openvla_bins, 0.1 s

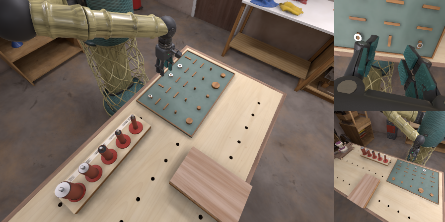R -14 -227 871, -5 51 86, -71 59 -39, 49. Base. Camera 1697, 4 -51 -86

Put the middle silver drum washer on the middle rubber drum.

137 115 139 128 126 126 111 128 128 128
